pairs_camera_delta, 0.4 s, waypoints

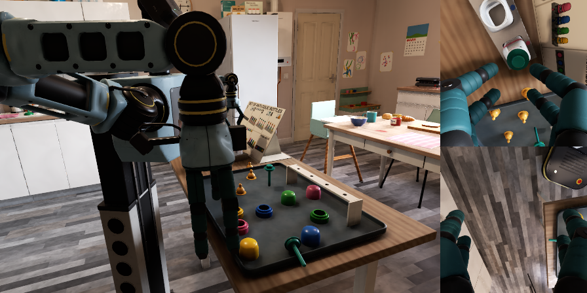R -14 95 371, 5 96 29, -16 -28 95, 112, tips 19 -66 131, 19 66 131, -19 66 131, -19 -66 131. L 70 -124 1397, 8 95 29, 100 -9 1, 36, tips 18 26 131, 19 -26 131, -19 -25 131, -19 26 131. Base. Camera 492, -5 -96 -29

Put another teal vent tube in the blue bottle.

R: position x=+0 y=+0 z=+0 rotation rx=+0.1 ry=+0.0 rz=+0.0 thumb thumb_x=+0 thumb_y=+0 thumb_z=+0 index index_x=+0 index_y=+0 index_z=+0 middle middle_x=+0 middle_y=+0 middle_z=+0 ring ring_x=+0 ring_y=+0 ring_z=+0 | L: position x=+57 y=+21 z=-157 rotation rx=+1.1 ry=+30.5 rz=+6.0 grip=-1 thumb thumb_x=+0 thumb_y=-1 thumb_z=+0 index index_x=+0 index_y=+0 index_z=+0 middle middle_x=+0 middle_y=+0 middle_z=+0 ring ring_x=+0 ring_y=+0 ring_z=+0 | base forward=+0 left=+0 turn_left=+0.0
